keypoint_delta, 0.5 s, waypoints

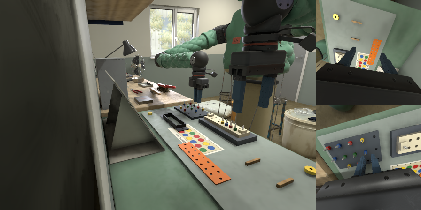R 204 240 835, 0 100 0, 36 0 -93, 18. L 216 120 366, 0 100 0, -93 0 -36, 72. Base. Camera 1193, -1 30 95, 100 3 0

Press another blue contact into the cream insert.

R496542509501501500501501500 L500501499500499500500500500 B500500500
